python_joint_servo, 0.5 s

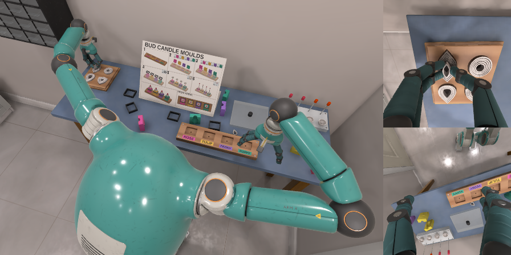R joints 130 103 -68 133 124 -100 -27, 332 -280 211, 0 0 -100, 0 100 0, 126, tips 0 -75 146, 12 74 147, -12 74 147. L joints 78 97 -64 43 -72 85 -108, 439 720 46, 1 -1 -100, 25 -97 1, 9, tips 0 13 146, 12 -12 147, -12 -13 147. Torso joints 367. Base. Camera -134 -260 929, 48 28 -83, 53 -84 3
right.servo_j([2.263, 1.805, -1.180, 2.327, 2.158, -1.754, -0.468])
right.gripper.move(0.126)
right.move_thumb(0.000, -0.075, 0.146)
right.move_index(0.012, 0.074, 0.147)
right.move_middle(-0.012, 0.074, 0.147)
left.servo_j([1.365, 1.698, -1.109, 0.759, -1.252, 1.490, -1.891])
left.gripper.move(0.009)
left.move_thumb(0.000, 0.013, 0.146)
left.move_index(0.012, -0.012, 0.147)
left.move_middle(-0.012, -0.013, 0.147)
torso.move(0.367)
base.move(0.000, 0.000, 0.000)

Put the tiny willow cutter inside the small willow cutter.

left.servo_j([1.359, 1.696, -1.109, 0.760, -1.248, 1.484, -1.891])
left.gripper.move(0.006)
left.move_thumb(0.000, 0.012, 0.146)
left.move_index(0.012, -0.011, 0.147)
left.move_middle(-0.012, -0.012, 0.147)
